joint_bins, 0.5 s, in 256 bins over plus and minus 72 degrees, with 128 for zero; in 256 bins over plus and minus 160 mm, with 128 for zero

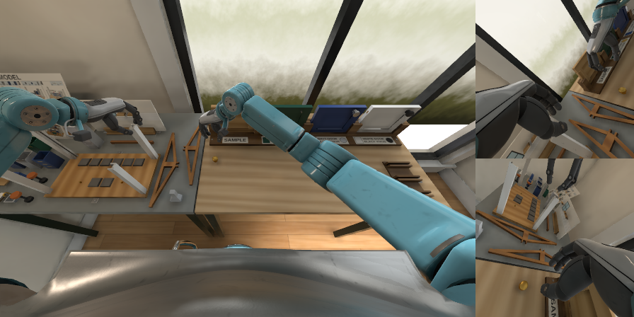R joints 58 -2 -54 68 47 -67 -9, 524 95 172, 0 0 -100, 50 87 0, 38, tips 15 20 124, 24 73 126, 6 74 125. L joints 20 64 -10 115 64 -58 6, 488 340 262, 19 -8 -98, -91 37 -21, 25, tips 15 -27 125, 24 -66 126, 6 -66 125. Torso joints 387. Base. Head 0 56. Camera 114 0 631, 56 0 -83, 0 -100 0

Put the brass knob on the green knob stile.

129 129 120 122 132 137 128 102 128 128 128 128 128 128 128 128 128 128 128 128 128 128 128 128 67 128 128 128 128 128 128 128 128 128 128 128 128 128 128 128
